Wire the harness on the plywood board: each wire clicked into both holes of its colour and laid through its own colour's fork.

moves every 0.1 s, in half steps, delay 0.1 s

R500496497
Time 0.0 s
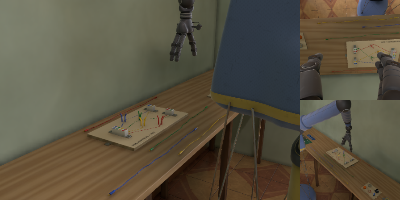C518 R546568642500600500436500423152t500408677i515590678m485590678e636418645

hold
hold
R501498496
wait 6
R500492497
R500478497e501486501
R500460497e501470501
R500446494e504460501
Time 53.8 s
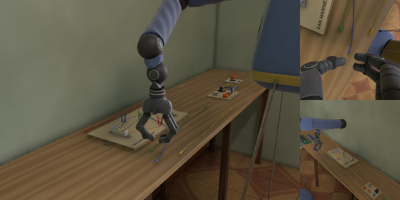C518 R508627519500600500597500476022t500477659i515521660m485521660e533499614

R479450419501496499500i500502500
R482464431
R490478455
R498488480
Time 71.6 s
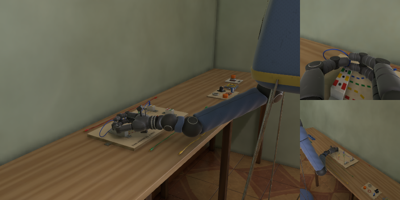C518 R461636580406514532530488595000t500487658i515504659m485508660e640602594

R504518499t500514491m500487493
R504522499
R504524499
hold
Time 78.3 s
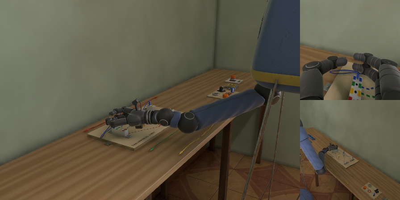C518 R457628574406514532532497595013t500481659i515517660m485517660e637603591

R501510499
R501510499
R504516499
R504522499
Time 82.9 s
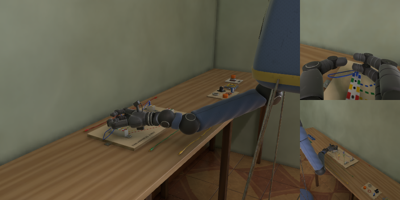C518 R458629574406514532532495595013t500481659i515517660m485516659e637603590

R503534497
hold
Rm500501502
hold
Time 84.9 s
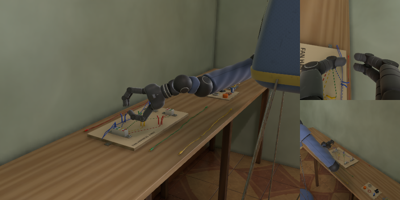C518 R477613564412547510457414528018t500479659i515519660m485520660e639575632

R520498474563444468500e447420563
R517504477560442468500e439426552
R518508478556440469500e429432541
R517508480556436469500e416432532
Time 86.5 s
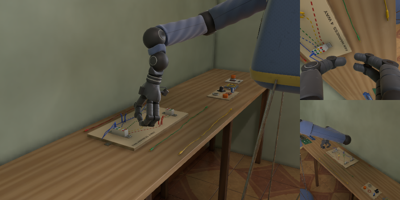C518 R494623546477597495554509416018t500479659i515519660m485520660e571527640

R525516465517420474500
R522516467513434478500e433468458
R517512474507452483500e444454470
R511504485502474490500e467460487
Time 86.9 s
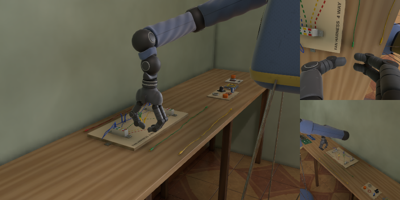C518 R499627539496600499591504458018t500479659i515519660m485520660e556522631

hold
hold
hold
hold
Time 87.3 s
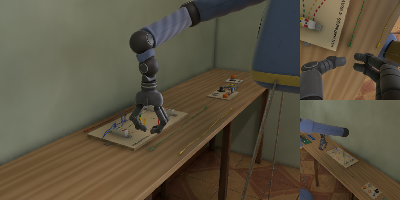C518 R501627538500600500595500469018t500479659i515519660m485520660e551517629

hold
R499498496
R499498496
hold
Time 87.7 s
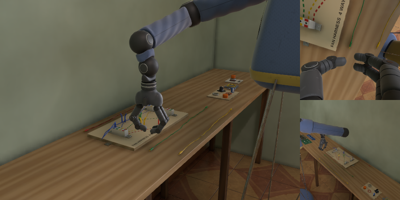C518 R500627538500600500595500469018t500479659i515519660m485520660e551517628

hold
R508524512504502504500e500484506
R515552526508506509500e496466511
R522570537508508512500e506474516
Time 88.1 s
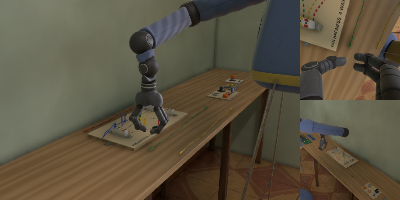C518 R501629539499600501595501468018t500479659i515519660m485520660e551515629

R520570538506506510500e522506518
R517562528504504507500e528532513
R510552515e521534506
R503544503
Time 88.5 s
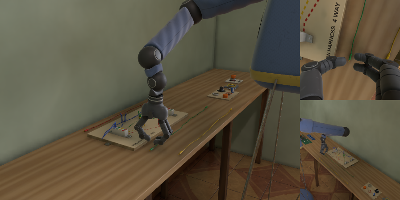C518 R504644546493600506593509464018t500479659i515519660m485520660e553515631

R500538497501500501500
R502524496
hold
hold
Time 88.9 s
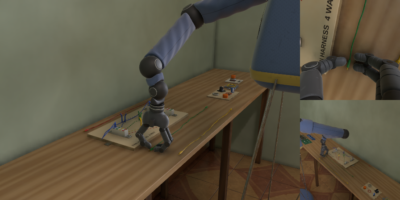C518 R505651547492599506593510464018t500479659i515519659m485519659e554520630

Ri500501501
Rt500504500i500497501m500498502
Rt500505500i500496501m500497502
Rt500505500m500497501
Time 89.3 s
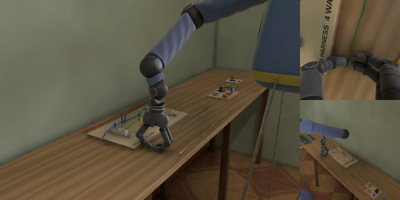C518 R505651547492599506593510464015t500481659i515518659m485518659e554520630

Rt500504500i500496500m500496501
Rt500503500i500496500m500496501
Rt500503500i500496501
Rt500504500i500496501m500497502
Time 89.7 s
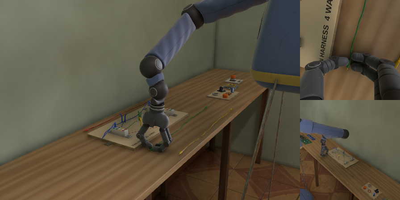C518 R505652547492599506593510464005t500486659i515513659m485513659e554520630

Rt500504500i500496501m500497502
Rt500504500i500496501m500497502
Rt500499500i500495500m500501501
Ri500495500
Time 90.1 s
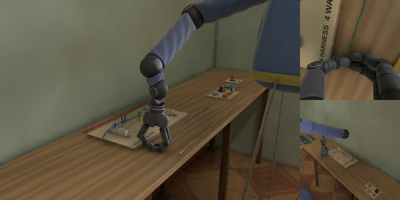C518 R505651547492599506593510464000t500489659i515509660m485510660e555520630

Ri500494499
Rt500503498i500500499m500499500
Rt500505498i500500499m500497500
hold
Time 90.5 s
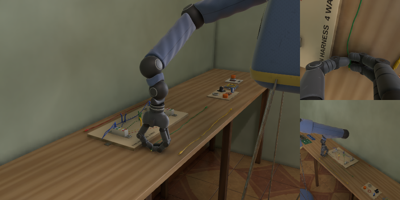C518 R505652547492599506593510464000t500488659i515505660m485511659e555520630

R501494499
R501486499
R501476499i500498499m500497499
R500466497t500504497m500496498
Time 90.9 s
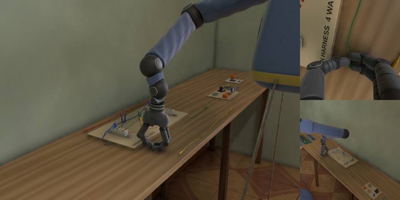C518 R505650547492599506593510464000t500489659i515507660m485511660e555520630

R500454497t500505497i500497498
R500450497
R500466497
hold
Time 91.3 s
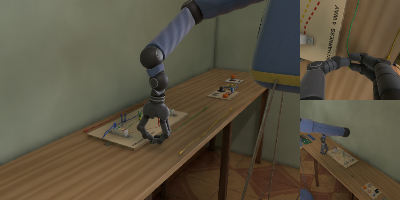C518 R505641547491599506593510464000t500489659i515506659m485511660e554515632

hold
hold
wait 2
R501496499
hold
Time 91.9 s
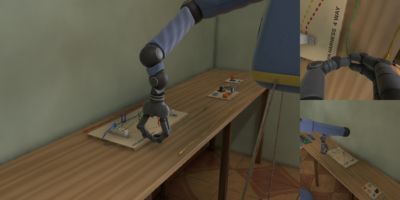C518 R505641547492599506593510464000t500489659i515506659m485511660e554514632

R501498499
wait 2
R497484508495524510500
R492472518489548518500e555502547
R490466525483564526500e578506561
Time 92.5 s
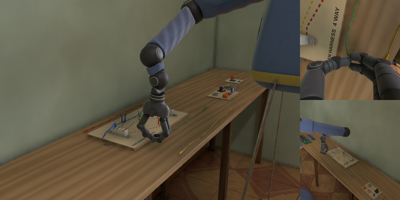C518 R504640548490599506590512458000t500489658i515506659m485511660e556514634

R490464525478574530500e592514565
R491466524473578530500
R490470519468576531500
R492472518466576530500
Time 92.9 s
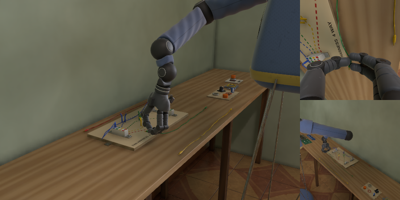C518 R502633553472596500555516418000t500489658i515506659m485511660e572516645

R493474517463574530500e625546544
R493474517459572529500e628544539
R493476517456572528500e634552531
R493476517453570528500e636554524
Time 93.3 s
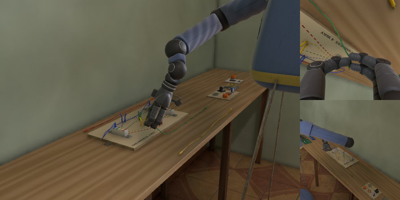C518 R500628557452588497502498400000t500489658i515506659m485511660e595525654

R493476514451566530500e632554514
R492476515449566529500e629554506
R493478514444564531500e621554497
R493478514441562530500
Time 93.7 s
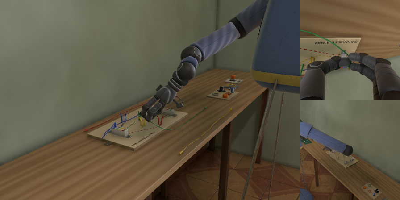C518 R498623561435576497459461418000t500490658i515506659m485511660e619536657

R492478515440558529500
R491480516439556530500
R486482515436556530500e568560469
R485484516433554530500e553558464
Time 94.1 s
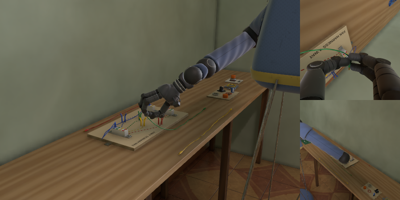C518 R496618565421561498443426465000t500490658i515506659m485511660e638547653

R479486516432552531500e542562457
R477494513432550531500e534568451
R472496511430548533500e525572446
R471502510427544532500e516572443
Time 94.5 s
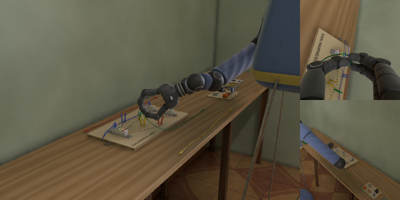C518 R491616569411545504457413526000t500490658i515505659m485511660e646559645

R467508508426542534500e509572438
R464512505426540534500e504574432
R461514505426538534500e497576425
R459520505426534537500e493574423
